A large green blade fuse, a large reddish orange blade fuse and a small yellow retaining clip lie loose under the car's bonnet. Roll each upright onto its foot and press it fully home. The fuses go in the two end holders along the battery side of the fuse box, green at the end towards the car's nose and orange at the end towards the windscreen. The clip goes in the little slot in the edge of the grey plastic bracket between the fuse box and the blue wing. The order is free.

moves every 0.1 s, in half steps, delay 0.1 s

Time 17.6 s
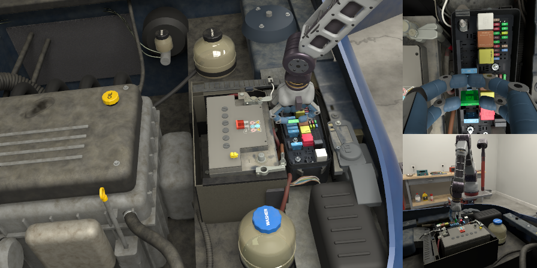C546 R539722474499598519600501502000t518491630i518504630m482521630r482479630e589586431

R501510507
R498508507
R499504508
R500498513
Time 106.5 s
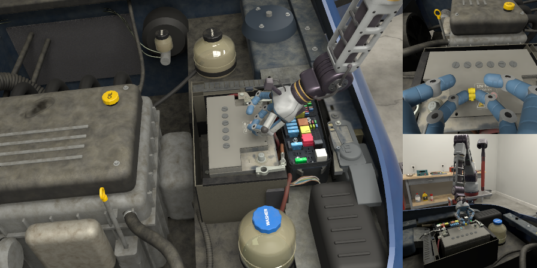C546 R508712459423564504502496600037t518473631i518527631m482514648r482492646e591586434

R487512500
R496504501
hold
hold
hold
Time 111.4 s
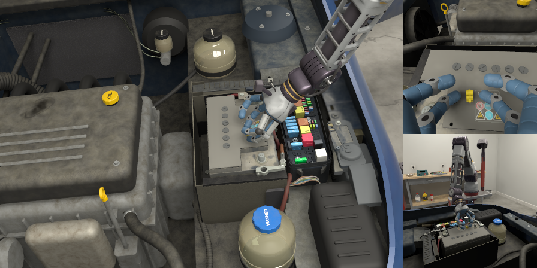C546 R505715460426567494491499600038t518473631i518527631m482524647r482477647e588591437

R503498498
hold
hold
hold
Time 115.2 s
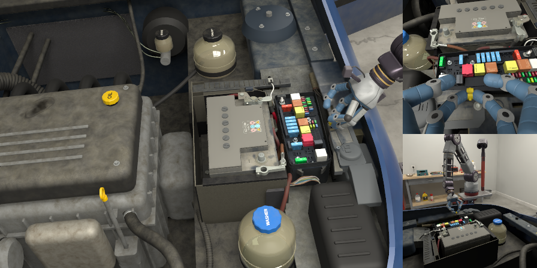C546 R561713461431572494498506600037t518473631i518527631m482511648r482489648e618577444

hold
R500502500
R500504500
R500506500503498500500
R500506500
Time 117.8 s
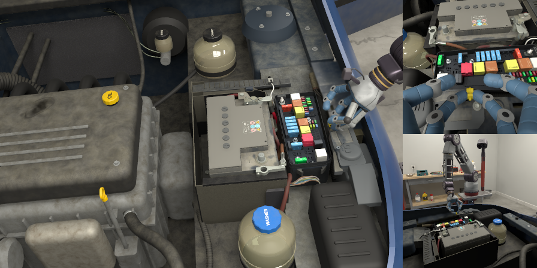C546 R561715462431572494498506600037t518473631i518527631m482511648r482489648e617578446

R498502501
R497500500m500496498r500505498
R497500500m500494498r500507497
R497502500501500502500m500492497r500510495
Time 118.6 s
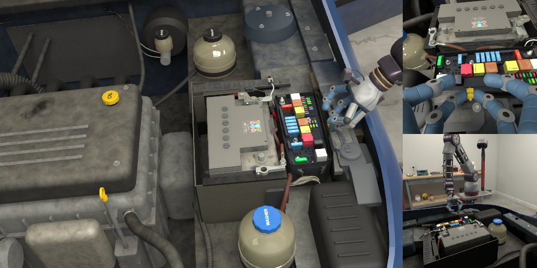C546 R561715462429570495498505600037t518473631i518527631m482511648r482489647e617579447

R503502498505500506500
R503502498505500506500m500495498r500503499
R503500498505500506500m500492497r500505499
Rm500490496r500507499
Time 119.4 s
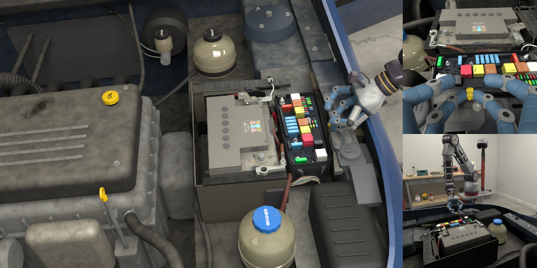C546 R562715461425566499498500600037t518473631i518527631m482511647r482489648e617581449

hold
R500502500498498501500
R501502502497496502500m500496499r500505497
R500500503492494503500m500493498r500507495
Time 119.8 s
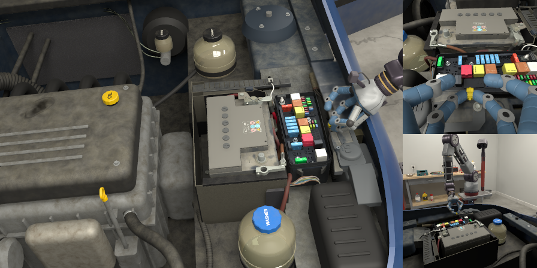C546 R562715461425566498497500600037t518473631i518527631m482511647r482489648e617581449

R500500503491492505500m500491497r500508495
R500502503492492503500m500487495r500511494
Rm500485494r500514494
Rm500482492r500516494
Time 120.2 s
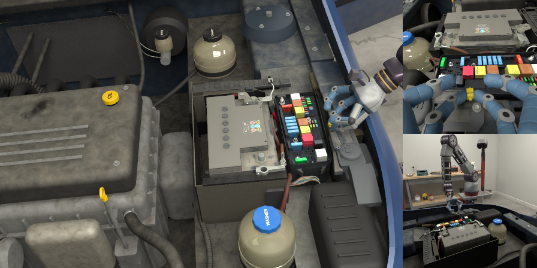C546 R562715461423563491492505600037t518473631i518527631m482511648r482489647e618582452

hold
hold
R502500499503504500500
R502500496508508501500m500495498r500505499
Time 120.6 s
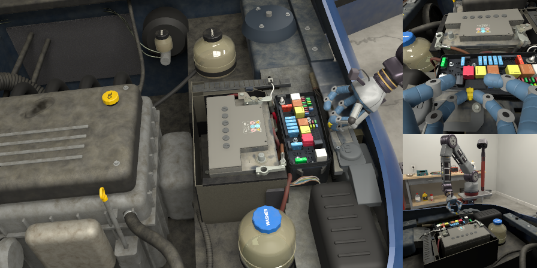C546 R562715462423563490491505599037t518473631i518527631m482511648r482489647e618583452

R502500496510510503500m500493497r500508498
R502500496510510503500m500490496r500511497
Rm500487495r500514496
R499500498503502500500m500485494r500516494
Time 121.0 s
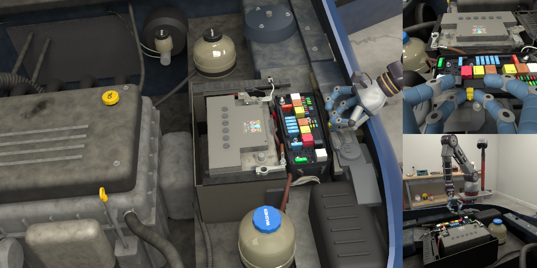C546 R562715461422562499498499600037t518473631i518527631m482511648r482489648e617582451

R500500500m500482492r500518492
hold
R500500500
R497500500499500493500
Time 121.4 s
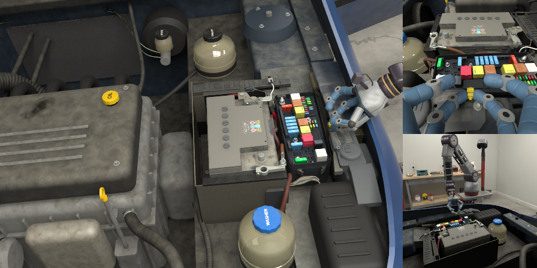C546 R562715461422562500499498600038t518473631i518527631m482511648r482490648e617582451

R497500500499500486500
R497500500498500484500
R497500502498500484500
Rm500494498r500504497
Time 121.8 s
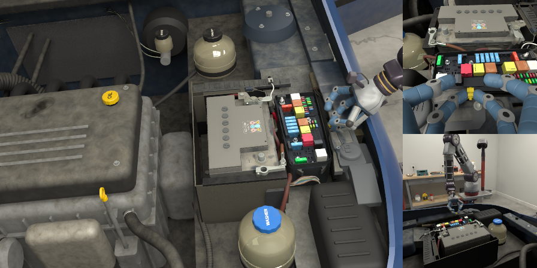C546 R562715461428569500499499600038t518473631i518527631m482511648r482490648e616579447

Rm500491497r500505496
Rm500488495r500506495
Rm500485494r500510494
R499496498m500483492r500513494
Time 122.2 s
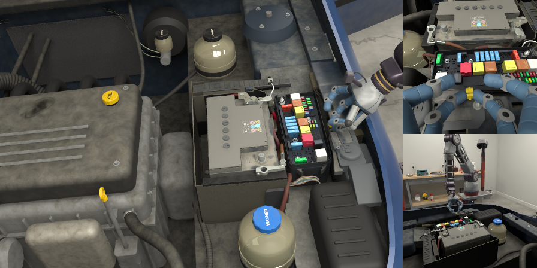C546 R562715461430571499499500600038t518473631i518527631m482510647r482488647e616578445

R492484499m500482492r500517494
R477472500500500503500
R449470500501498504500
R420474500499498506500m500498499r500506499
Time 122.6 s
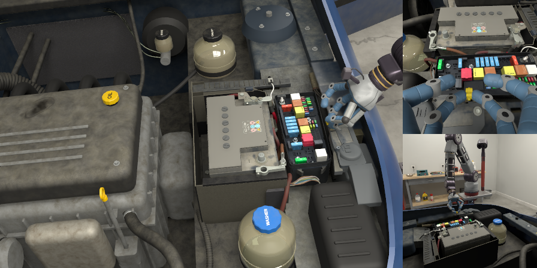C546 R558711461429570499498500600037t518473631i518527631m482509647r482488647e617576442

R401484497499498506500m500497499r500510498
R395492497501498507500m500496499r500514497
R392498496501500507500m500493497r500516495
R392504496499500508500m500488496r500518493
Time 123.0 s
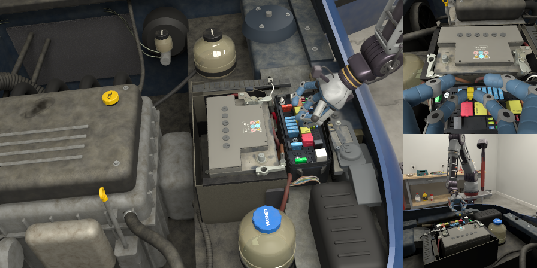C546 R537708460426567498497499600037t518473631i518527631m482513648r482490648e608577437

R393508498499498508500m500483493r500517491
R399512499501498507500
R413516497499500506500
R431520496499500506500
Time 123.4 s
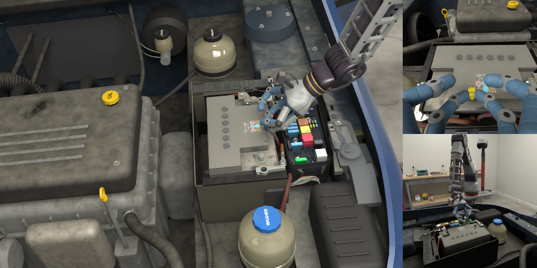C546 R515709460423564497496500600038t518473631i518527631m482514649r482492647e596584436

R454522501
R474522500501498504500
R490516500
R497508500
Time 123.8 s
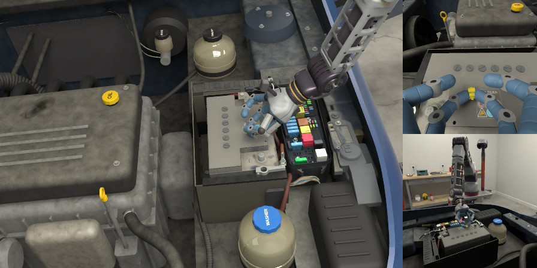C546 R506714459421561496495500600037t518473631i518527631m482514649r482492647e589590437

R500504500
hold
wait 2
Rm500506500r500489500
Rm500509500r500491499
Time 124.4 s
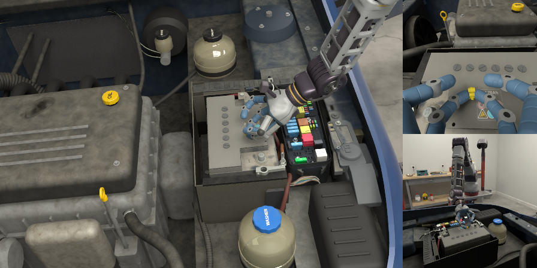C546 R506715459421561496495500600037t518473631i518527631m482514649r482492647e588591438

Rm500512500r500491498
Rm500507500r500490499
Rm500500499r500495500
Rm500496499r500498501
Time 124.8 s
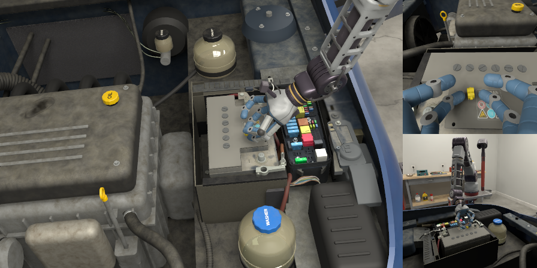C546 R506715459421561496495500600037t518473631i518527631m482523648r482483645e588591438

Rm500496499
Rm500498499r500501501
hold
hold
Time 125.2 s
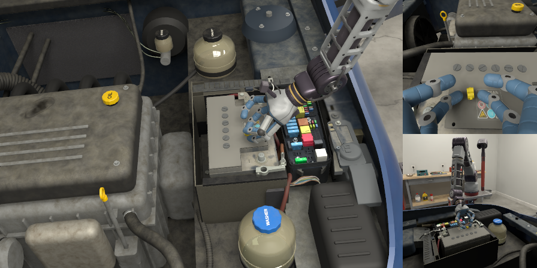C546 R506715459421561496495500600037t518473631i518527631m482520647r482480646e588591438

hold
hold
hold
hold
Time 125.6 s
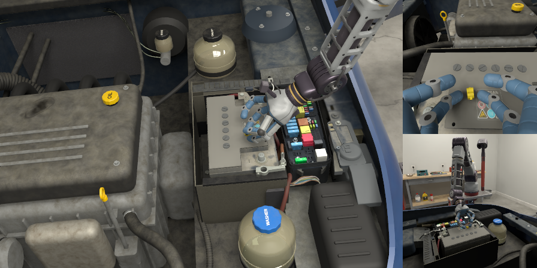C546 R506715459421561496495500600037t518473631i518527631m482520647r482480647e588591438

hold
hold
hold
hold
R497500500499496496500
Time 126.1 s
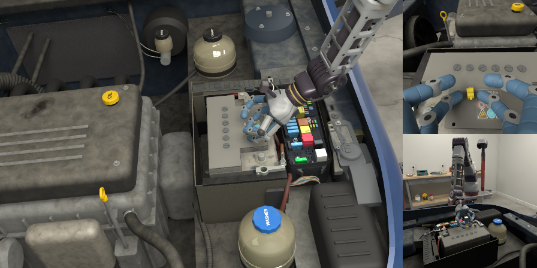C546 R506715459421561496495500600037t518473631i518527631m482520647r482480647e588591438

R494498499500490490500
R494496502501488489500
R497498502501490492500
hold
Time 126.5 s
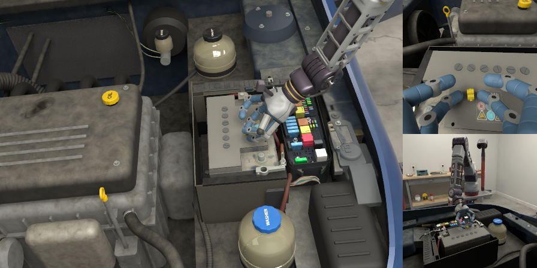C546 R505714459425565492489500599037t518473631i518527631m482520647r482480647e588591437

hold
R499500498
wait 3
Rm500488500r500512500
hold
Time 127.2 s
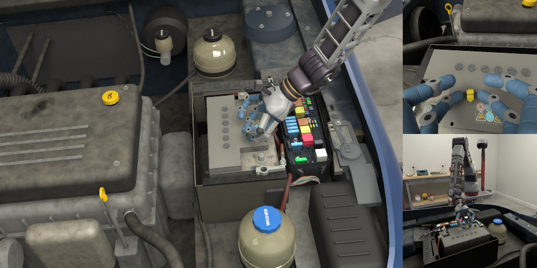C546 R505714459426567490487500599037t518473631i518527631m482520647r482480647e588591438

hold
Rm500494499r500506499
Rm500491497r500509497
Rm500488496r500512496
Rm500485494r500515494
Rm500483492r500517493
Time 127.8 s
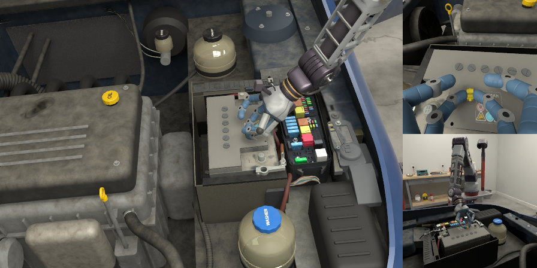C546 R505714459426567490487500599038t518473631i518527631m482511648r482489648e588591438

Rm500481491r500520491
Rm500480490r500520490
hold
hold
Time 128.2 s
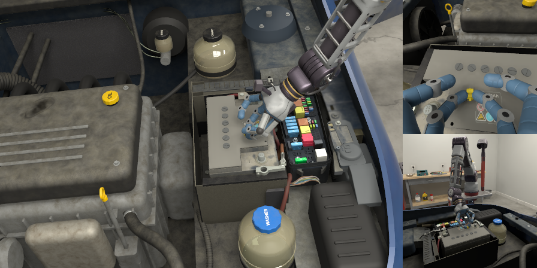C546 R505714459426567490487500599038t518473631i518527631m482511648r482489648e588591438

R500498500
hold
R500496500
hold
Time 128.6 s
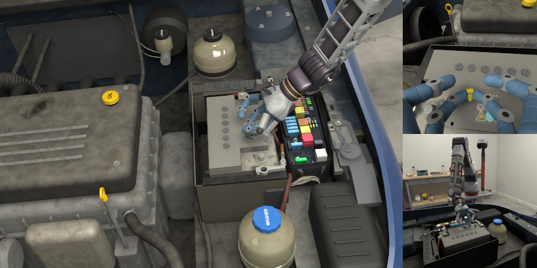C546 R505714459426567490487500599037t518473631i518527631m482511648r482489648e588591437

hold
hold
R511484501500500497500
R525470503499502496500
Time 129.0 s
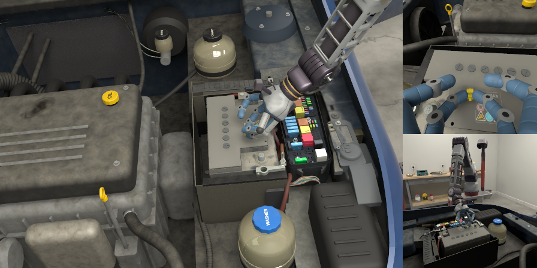C546 R505714459426567490487500599037t518473631i518527631m482511648r482489648e589590437

R554466503498504497500
R581476502496504495500
R599482503498504494500
R604492502498504494500
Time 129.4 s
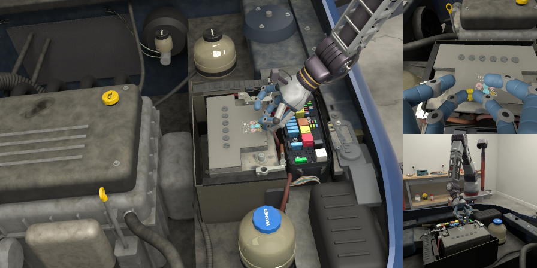C546 R518707460428569491490502599037t518473631i518527631m482511648r482489648e597583436

R607498502498504494500
R608502504498504494500
R605506503498504494500
R599510503496504495500
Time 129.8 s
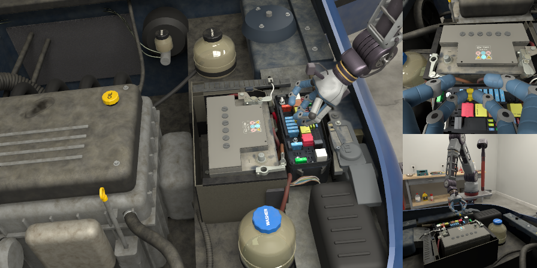C546 R541707461430572493493504600037t518473631i518527631m482511648r482489648e608577437

R584512502496504495500
R568516502498504494500
R547520501
R530522502
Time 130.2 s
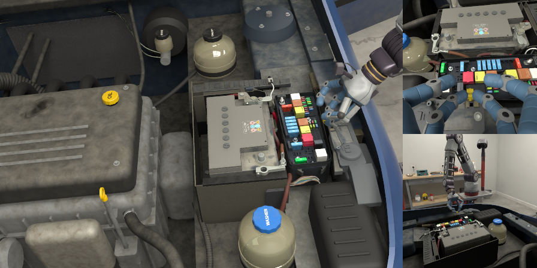C546 R558710461433574494496505600037t518473631i518527631m482511648r482489648e617575440

R513516500499500498500
hold
hold
hold
R500500500
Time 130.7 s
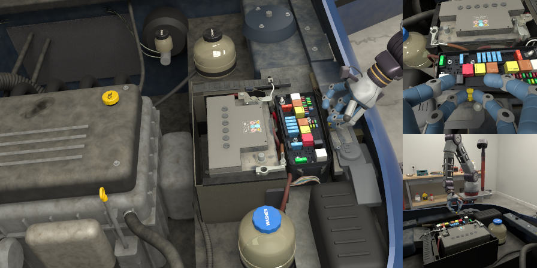C546 R561713461433574493497506600037t518473631i518527631m482511648r482489648e617576443

R500504500
hold
R500504500
hold
R500504500499502498500
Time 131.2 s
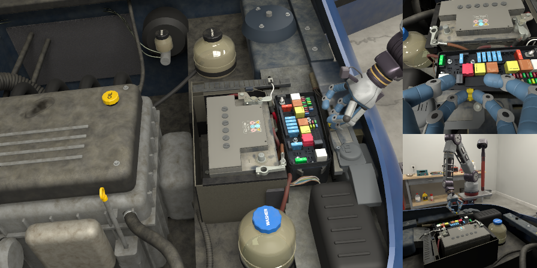C546 R561713461433574493497506600037t518473631i518527631m482511648r482489648e617577443

hold
R500502500500500500500
hold
hold
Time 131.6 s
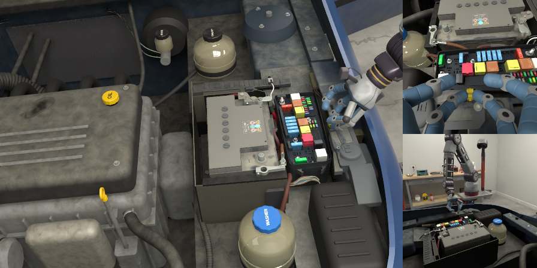C546 R561714461433574493497506600037t518473631i518527631m482511648r482489648e617577444

hold
R500502500
hold
hold
hold
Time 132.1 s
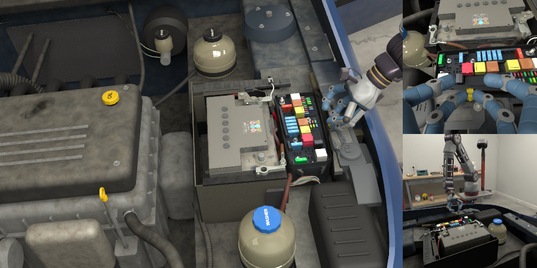C546 R561714461433574493497506600037t518473631i518527631m482511648r482489648e617577444

hold
R500502500
hold
R500500500
Rm500496498r500505498
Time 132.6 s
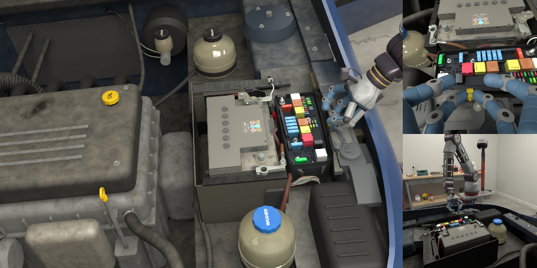C546 R561714461433574493497506600037t518473631i518527631m482511647r482489648e617577444

Rm500493497r500507497
Rm500491496r500509496
Rm500487495r500513495
Rm500485493r500515493
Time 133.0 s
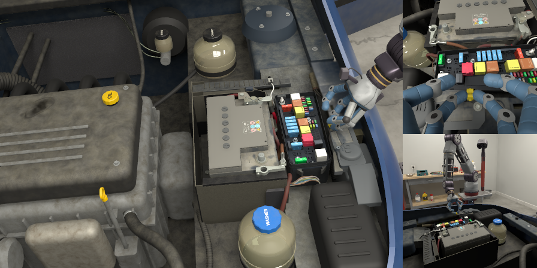C546 R561714461433574493497506600037t518473631i518527631m482511647r482489647e617577444

Rm500482492r500518492
hold
hold
Rm500496499r500504499
R500502503m500494498r500506498
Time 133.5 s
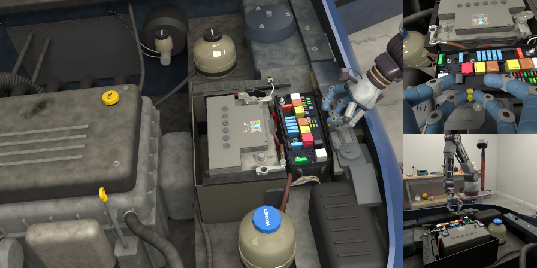C546 R561714461433574493497506600037t518473631i518527631m482511647r482489647e617577444

Rm500491497r500509497
Rm500488496r500512496
Rm500485495r500515494
R498500501m500483494r500518493
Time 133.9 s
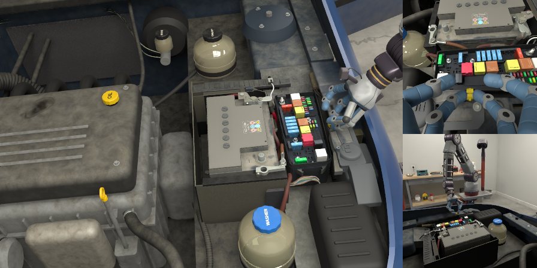C546 R561714462433574493497506600037t518473631i518527631m482511648r482488648e617577444

hold
hold
hold
R497500500
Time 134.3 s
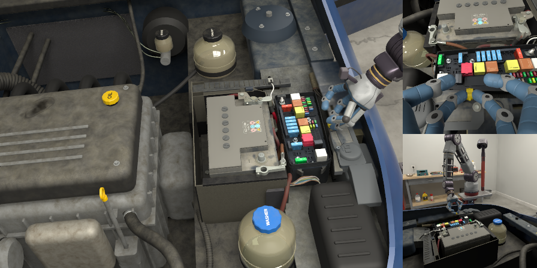C546 R561714462433574493497506600038t518473631i518527631m482510648r482489648e617577444

hold
hold
R500502500501500502500m500496497r500506497
R499502498501500504500m500495496r500508496
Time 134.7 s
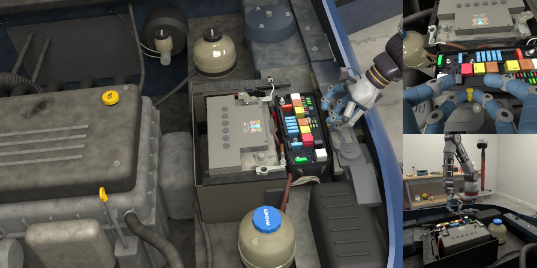C546 R560714462433574493497506600038t518473631i518527631m482510648r482489648e616577444

R499502498501500504500r500510494
R500500500m500492495r500513493
Rm500488494r500515492
Rm500483493r500516493
